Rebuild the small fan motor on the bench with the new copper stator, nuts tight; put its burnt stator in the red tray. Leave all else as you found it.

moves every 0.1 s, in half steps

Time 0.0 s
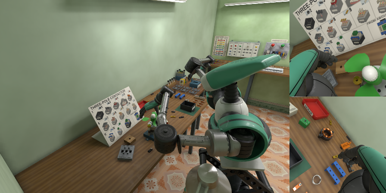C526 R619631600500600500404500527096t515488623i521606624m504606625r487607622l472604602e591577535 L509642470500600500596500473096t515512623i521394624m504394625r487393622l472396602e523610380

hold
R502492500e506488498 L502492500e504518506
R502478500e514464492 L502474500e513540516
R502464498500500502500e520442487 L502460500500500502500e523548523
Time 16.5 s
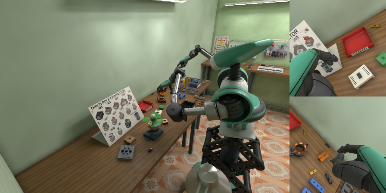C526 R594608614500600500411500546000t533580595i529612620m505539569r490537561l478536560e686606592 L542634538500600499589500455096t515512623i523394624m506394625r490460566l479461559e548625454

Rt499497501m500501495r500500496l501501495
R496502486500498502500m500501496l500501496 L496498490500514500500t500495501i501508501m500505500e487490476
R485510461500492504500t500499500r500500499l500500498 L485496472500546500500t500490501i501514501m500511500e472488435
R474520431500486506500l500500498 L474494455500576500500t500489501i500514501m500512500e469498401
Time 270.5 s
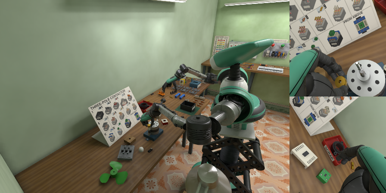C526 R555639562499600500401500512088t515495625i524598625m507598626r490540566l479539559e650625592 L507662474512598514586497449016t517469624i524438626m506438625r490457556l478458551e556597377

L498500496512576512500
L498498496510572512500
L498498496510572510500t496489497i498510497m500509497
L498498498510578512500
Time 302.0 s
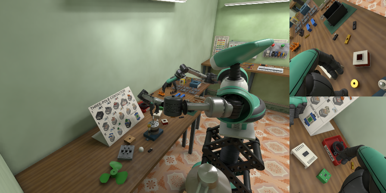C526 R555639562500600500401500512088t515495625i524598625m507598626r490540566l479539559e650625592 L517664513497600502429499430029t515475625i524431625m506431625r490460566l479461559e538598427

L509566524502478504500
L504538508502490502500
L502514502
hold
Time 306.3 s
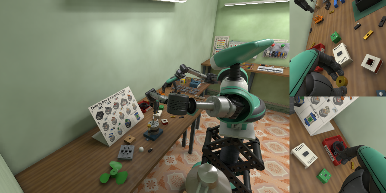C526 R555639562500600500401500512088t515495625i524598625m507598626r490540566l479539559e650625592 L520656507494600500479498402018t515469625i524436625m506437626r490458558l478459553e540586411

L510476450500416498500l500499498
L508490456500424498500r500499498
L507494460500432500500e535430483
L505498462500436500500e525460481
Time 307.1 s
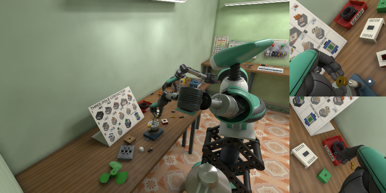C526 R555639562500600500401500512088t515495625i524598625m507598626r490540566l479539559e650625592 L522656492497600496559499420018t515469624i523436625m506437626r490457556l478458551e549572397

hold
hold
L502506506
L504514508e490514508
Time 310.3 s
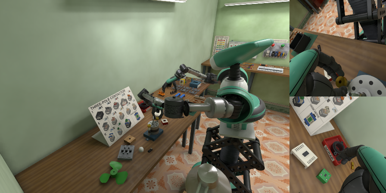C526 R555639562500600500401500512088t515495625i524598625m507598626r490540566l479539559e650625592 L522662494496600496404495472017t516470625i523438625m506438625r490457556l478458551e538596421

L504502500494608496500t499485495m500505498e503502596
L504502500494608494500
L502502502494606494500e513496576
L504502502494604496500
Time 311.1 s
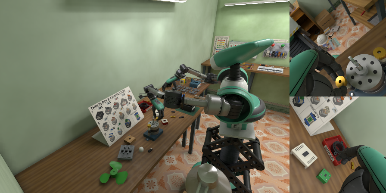C526 R555639562500600500401500512088t515495625i524598625m507598626r490540566l479539559e650625592 L522662494496600496430500571017t516469624i524437625m506438625r490457556l478458551e540596443

Lt498486496i499505498
Lt498488497m500505499
L504502500500498500500t499495499i500502500m500502500
L504500502500492500500t501500500i500499500m500499500
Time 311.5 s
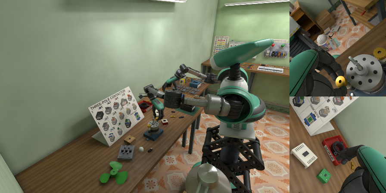C526 R555639562500600500401500512088t515495625i524598625m507598626r490540566l479539559e650625592 L522662494496600496429500570018t516470624i524437625m506437625r490457556l478458551e540596443

L504500504498462506500t500501500e498498496
L504502504494428514500t500501500i500498500m500498500
L502500502493404520500t500502500i500498500m500497500e493496462
L502500502497392522500
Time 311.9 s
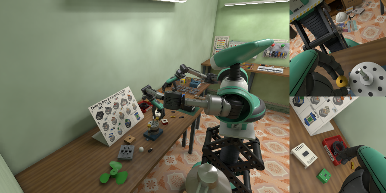C526 R555639562500600500401500512088t515495625i524598625m507598626r490540566l479539559e650625592 L523662494489599488404492525023t516472625i524434625m506435625r490457556l478458551e539596439

L500498500503386520500e491486418
L500498498511386518500
L500496498515386518500t500500499e502480390
L500498498517386517500r500501502l500501501
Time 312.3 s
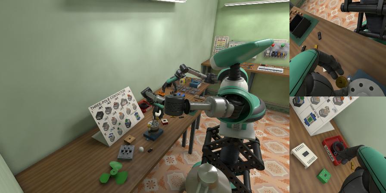C526 R555639562500600500401500512088t515495625i524598625m507598626r490540566l479539559e650625592 L522662494487598484418480447025t516474624i524433625m506434625r490457556l478458551e538593421

L500498500517386517500e518478395
L500498500517388517500t500499500
L502496500517398515500l500500501e524464433
L502498500514410514500
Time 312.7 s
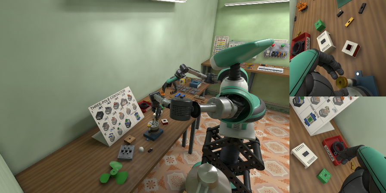C526 R555639562500600500401500512088t515495625i524598625m507598626r490540566l479539559e650625592 L522662494488598484472481406025t515474624i524433625m506434625r490458558l478459552e542587403

L502498500512418514500
L502502500510420512500l501500500e509490480
L502500500510422512500e499524482
Re500502500 L502500500510418512500e494550492
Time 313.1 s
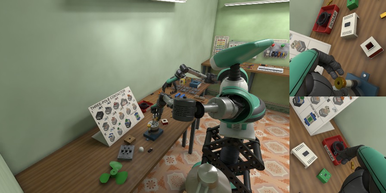C526 R555639562500600500401500512088t515495625i524598625m507598626r490540566l479539559e650626592 L523662494488598484536490407025t515473624i524433625m506434625r490458558l478459552e544586399

L498498500513406516500r500500502l500500502e486550512
L498498500515392518500r500500503
L500500502515386520500m500499500r500500503
L500500502515386520500t500501500i500499500r500500503l501502503e475508599
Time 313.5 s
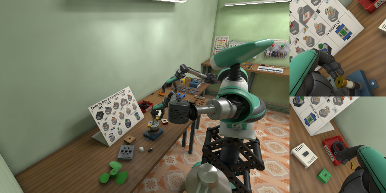C526 R555638562500600500401500512088t515495625i524598625m507598626r490540566l479539559e650625592 L523662494488598486590505457025t515473624i524433625m506433625r490458561l478459554e540593406

L500500502513386518500l501502504e480504611
L500500500513386518500r500500502e488508616
L502500500513384516500r500500502e498496616
L502498500513384516500l500500502e510472614
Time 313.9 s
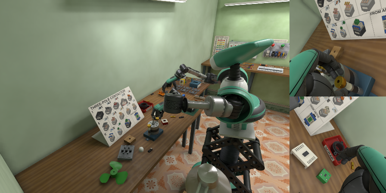C526 R555638562500600500401500512088t515495625i524598625m507598626r490540566l479539559e650625592 L523662494488598487591516537027t515474624i524433625m506433625r490458564l479461558e538594428

L500498500511386516500r500501501e522454613
L500500500511390516500r500501501e527456599
L500496500510404514500e527464575
L502496500508418512500r500501501
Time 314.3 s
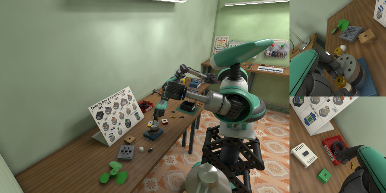C526 R555639562500600500401500512088t515495625i524598625m507598626r490540566l479539559e650625592 L523662494487598485541519589026t515474624i524433625m506433625r490459565l478461560e542586447

L502498500508430510500e517488541
L500500500506454506500e519474531
hold
hold
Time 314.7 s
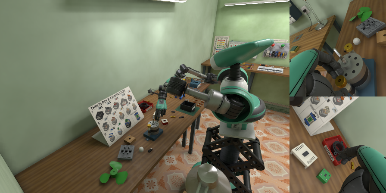C526 R555639562500600500401500512088t515495625i524598625m507598626r490540566l479539559e650625592 L523662494488598485515517597026t515474624i524433625m506433625r490460566l478461560e545583453

hold
L500498496t500499500i500502500m500502500
Lt500496500i500504500m500504500
L500500496i500504500m500504500
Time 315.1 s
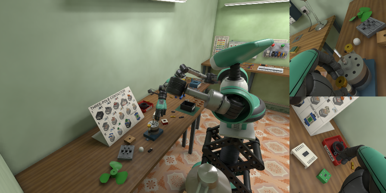C526 R555639562500600500401500512088t515495625i524598625m507598626r490540566l479539559e650625592 L523662494488598485515517597024t515473624i524434625m506435625r490460566l478461560e545582453

L500500498498506500500t500496500i500505500m500504500
L500500498494542494500t500501500i500505500m500504500
L500500500490584488500i499500500m500504500e501468478
L500500498487606484500t500496499i499502499m500501499
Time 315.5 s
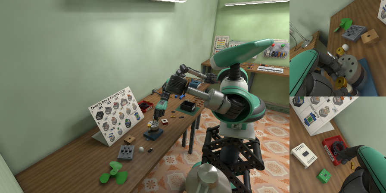C526 R555639562500600500401500512088t515495625i524598625m507598626r490540566l479539559e650625592 L522662494487598485552519583020t515473624i524437626m506439625r490460566l478461560e545579450

L500500500485608484500t500490498i499505498m500502498r500500498l501500498e502450452
L500500500485608484500t501485497i499507498m500504498r500500497
L500500500485608482500t500486496i499507498m500506498l501500497e491476418
L500498500485608482500i499507498r500500497e478510391
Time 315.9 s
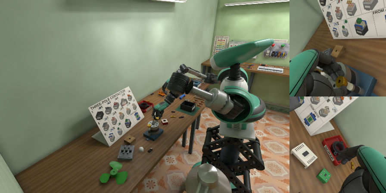C526 R555639562499600500401499512088t515495625i524598625m507598626r490540566l479539559e650625592 L523662494488598485597515520017t516470624i524438625m506438625r490460563l479461557e545572438

L500498500485608484500i499508498m500507497r500500497l501500497e478532375
L500498500487608484500e487542368
L500498500487610484500r500500497l500500498e502538372
L502498500485610484500l500500498e510540386
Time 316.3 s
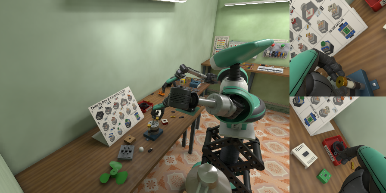C526 R555639562500600500401500512088t515495625i524598625m507598626r490540566l479539559e650625592 L522662494488598485583502445016t516470624i524438625m506439625r490460560l479461554e542579412

L502498500485608484500
L502500500487598484500r500499498l500499498
L502500498489586484500
L500500500490580486500
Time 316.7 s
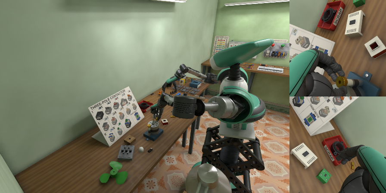C526 R555639562500600500401500512088t515495625i524598625m507598626r490540566l479539559e650625592 L522662494487598485530489405016t516470624i524438625m506439625r490459557l479460552e545582399

L500498500490578486500m500506498r499499499l500499499e494524500
L502498500490578486500
L502500498490584486500
L502500500487594484500t500486496r500498499l500499499
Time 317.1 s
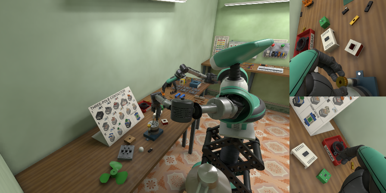C526 R555639562500600500401500512088t515495625i524598625m507598626r490540566l479539559e650625592 L522662494487598485472482406017t516470624i524438625m506439625r490458557l478459551e543588401

L502500500485604484500
L502502498485608484500
L502502498485610484500e481520597
L502502498483610485500
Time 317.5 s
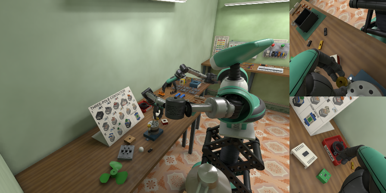C526 R555639562500600500401500512088t515495625i524598625m507598626r490540566l479539559e650625592 L522661494488598486413482454017t516470624i524438625m505439625r490457556l478458551e538594416

L502502498483610485500e496510610
L500502498483610485500
L500502498483610485500e511506600
L500502498484610487500
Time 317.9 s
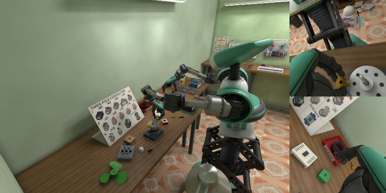C526 R555639562500600500401500512088t515495625i524598625m507598626r490540566l479539559e650625592 L523662494488598486405493530017t515470624i524438626m505439625r490457556l478458551e539596437

L500500498488590488500e516488563
L500500498492548494500
L500500498496516500500
hold
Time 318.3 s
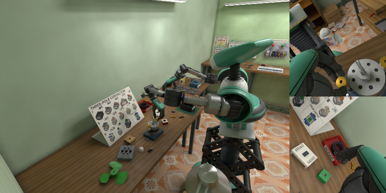C526 R555639562500600500401500512088t515495625i524598625m507598626r490540566l479539559e650625592 L523662494489598486419499559016t516470624i524438626m505440625r490457556l478458551e541595446

hold
L500500498500496502500t500492498i499504499m500502499
L500502498500486504500t500499500i500501500m500501500
L500502498504456510500t500501500i500499500m500499500
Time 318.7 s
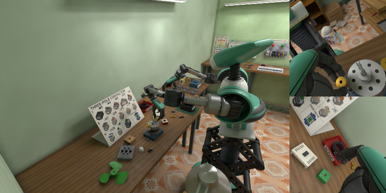C526 R555639562499600500401500512088t515495625i524598625m507598626r490540566l479539559e650625592 L523662494488598485415498553018t516472624i525438626m505440625r490457556l478458551e540595445

L498502500508422514500t500501500i500498500m500498500e488498452
L498500498513402516500t500501500i500498500m500497500
L498498498515392518500t501502500i500497500m500497500e489488404
L498496498515390518500
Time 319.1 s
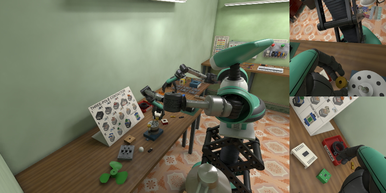C526 R555639562500600500401500512088t515495625i524598625m507598626r490540566l479539559e650625592 L523662494487598485402485486023t516474624i525435626m505437625r490457556l478458551e538594432

L498496498515388518500m500498500e502482392
L500498498515388518500t500499500i500498500m500497501r500502503l500502504
L500498500517388517500i499498500r500503504l500501503e518476395
L500500500517392517500t499499500m501498500r500501505l501502506
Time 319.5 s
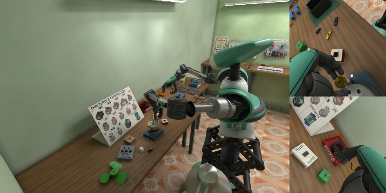C526 R555639562500600500401500512088t515495625i524598625m507598626r490540566l479539559e650625592 L522662494487598484443480420026t516474624i524433626m506434626r490459559l478460554e539591411

L500498500517394515500r500501503l501500503
Re500500500 L500498500515404516500l500500503e522464449
L500498500512414514500r500500502l500500502
L502498500512420514500r500500502e511488478
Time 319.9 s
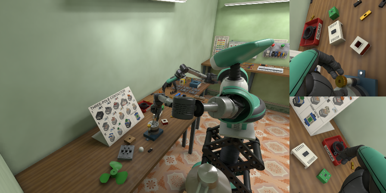C526 R555639562500600500401500512088t515495625i524598625m507598626r490540566l479539559e650625592 L522662494488598484507485401026t515474624i524432626m506433625r490460562l478460558e544584400

Re502494502 L502500500512420512500r500500502l501500502e501524482
L500500500510418512500r500500502
L498498500512412514500r500500502l501500501
L500500502513402516500r500500502l500501501
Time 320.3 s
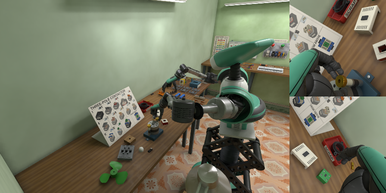C526 R555638562499600500401500512088t515495625i524598625m507598626r490540566l479539559e650625592 L523662493488598485563496422026t515473624i524432626m506433625r490460565l479460559e544587399

L500500502513396518500
L500498502513392518500
L500500502513390518500e477514601
L500500502513390518500
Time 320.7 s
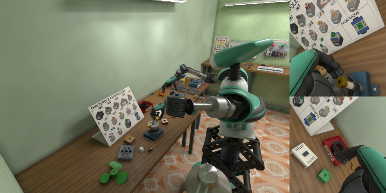C526 R555639562500600500401500512088t515495625i524598625m507598626r490540566l479539559e650625592 L522662494488598486599510488026t515473624i524432626m506433625r490460566l478461560e539590415

L500500500513390518500e492516606
L502500500513390516500e504490608
L502500500511390516500e518460613
L502498500511388516500e528450607
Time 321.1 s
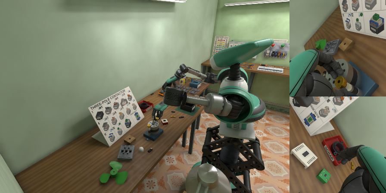C526 R555638562500600500401500512088t515495625i524598625m507598626r490540566l479539559e650625592 L522662494487598486577519562026t515474624i524432626m507433625r490460566l478461560e539589436

L502496500511398516500e527466585
L502498500508420512500e518490553
L500496500508438508500
L500500498508444506500e507504522
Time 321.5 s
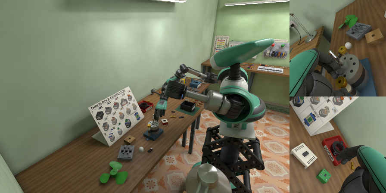C526 R555639562499600500401500512088t515495625i524598625m507598626r490540566l479539559e651624592 L523662494487598485530518594026t515474624i524432626m507433625r490460566l478461560e543585449

L502502498506456506500e517478533
L500498502502476504500e519468525
hold
hold
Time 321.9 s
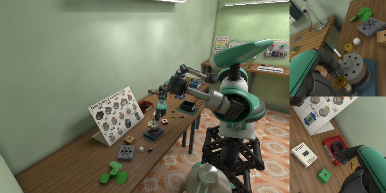C526 R555639562500600500401500512088t515495625i524598625m507598626r490540566l479539559e650625592 L523662494488598485515517597026t515474624i524432626m507433625r490460566l478461560e546582453

hold
Lt500495500i500506499m500504500
hold
L500498500t500498500i500506500m500504500
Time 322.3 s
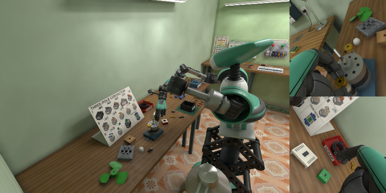C526 R555639562499600500401500512088t515495625i524598625m507598626r490540566l479539559e650625592 L523662494488598485515517597020t515472625i524436625m507436625r490460566l478461560e546582453

Lt500501499i500499500m500505500
Lt500496499i500501500m500501500
Lt501490498i499503499m500502499r500500499l501500498
Lt501487497i499505499m499503498r500500497
Lt501490498i499503499l501499497
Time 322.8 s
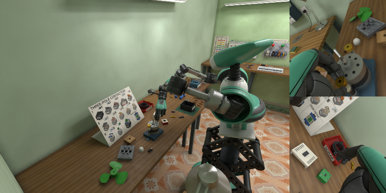C526 R555639562500600500401500512088t515495625i524598625m507598626r490540566l479539559e650625592 L522662494488598485515517597018t515470624i523437625m506437625r490460564l479461558e546582453

Lt501489497i500504498r500500497
L502500498m500504498r500500497l501500497
L502500498498520498500r500500497l500500498
L500500498492560492500t501488497i499505499m500504498r500500497l500500498
L500500498488594486500r500500497l500500498
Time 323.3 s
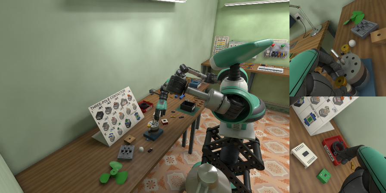C526 R555639562500600500401500512088t515495625i524598625m507598626r490540566l479539559e650625592 L523662494487598485533518593018t516470624i524437625m506437625r490460560l479460555e546580452

L500500498485606484500t500487497i499506499m500505499l500499498e490474448
L498500498485608482500t500486496m500506498r500499498l500499498
L498500498485608482500i499507498r500499498l500499498
L498500498485610484500e491480412
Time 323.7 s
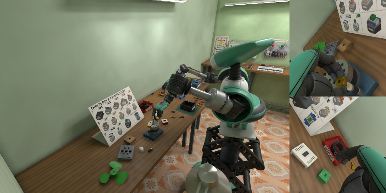C526 R555639562499600500401499512088t515495625i524598625m507598626r490540566l479539559e651624592 L523662494488598485590517541017t516470624i524437625m506438625r490459557l478459552e544574440

L498500498487610484500e486504388
L498500498487608484500i499506498r499499499l500499499e486528372
L498500498487608482500e494542370
L498500498485608484500e504542378
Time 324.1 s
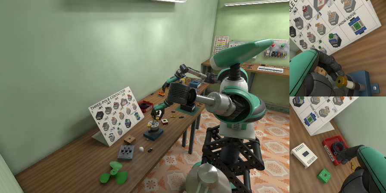C526 R555639562499600500401500512088t515495625i524598625m507598626r490540566l479539559e650625592 L523662494488598485593506464017t516470624i524438625m506438625r490458556l478458551e542578416

L500498500487610484500t499486496r500498499
L500500500487604484500
L500500500489592484500e515496459
L500498500490582486500
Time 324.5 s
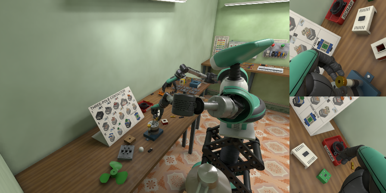C526 R555639562500600500401500512088t515495625i524598625m507598626r490540566l479539559e650625592 L523662494487598484545492411017t516470624i524437625m506438625r490457555l478458551e544581401

L500498500492578486500
L500498500492578486500t499488497i499505499m500504499
L500498500492578488500t498490497i499503499m500502499
L500498500488588488500
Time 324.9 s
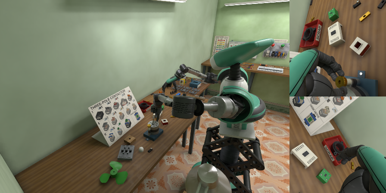C526 R555639562500600500401500512088t515495625i524598625m507598626r490540566l479539559e651625592 L522662494488598485491484402018t515470625i524437625m506438624r490457555l478458551e544584400

L500498500486598486500i499504499
L502500502485606482500t500490497
L502500502487608482500t501490497i499507498m500504498e477526589
L502500500487610482500t502488496m500505498
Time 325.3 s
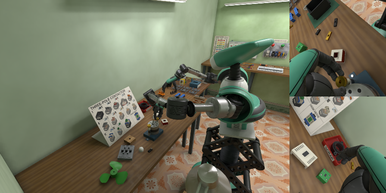C526 R555639562500600500401500512088t515495625i524598625m507598626r490540566l479539559e651625592 L522662494488598485434480428018t513470624i523437625m506438624r490457555l478458551e539591413

L502500500485610484500t502486496i499507498
L502500500485610484500e500512606
L502500500486610486500
L502500498484610487500e513504596
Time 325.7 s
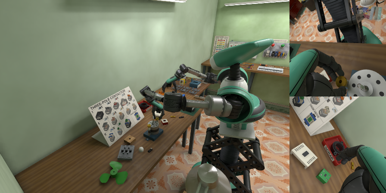C526 R555639562500600500401500512088t515495625i524598625m507598626r490540566l479539559e650625592 L522662494488598486401488497017t514469624i523437625m506438624r490457555l478458551e538594434

L502500498484608487500
L502500498488578490500
L502500498494538496500
Lm501502500
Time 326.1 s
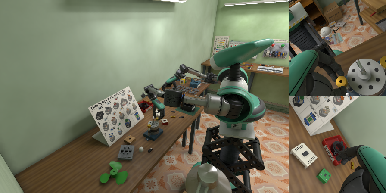C526 R555639562500600500401500512088t515495625i524598625m507598626r490540566l479539559e650625592 L523662494489598486419499558016t515469624i523437625m506440624r490457555l478458551e541596445

hold
Lt500488497
L500500498498496504500t500494498i500503499m500501499
L500500498498492504500t500501500i500499500m499500499
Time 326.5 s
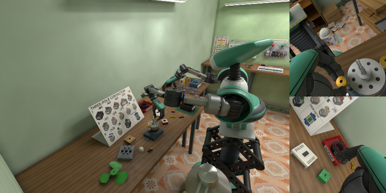C526 R555639562500600500401500512088t515495625i524598625m507598626r490540566l479539559e650625592 L523662494488598485419499558017t515470624i524437625m507439624r490457555l478458551e541596446

L500502496502466508500t500501500m499499500e495494482
L498500496508432512500t500501500i500498500m500498500
L498500498513406516500t500501500i500497500m500497500e486492430
L498500496515394516500t501501500i500498500
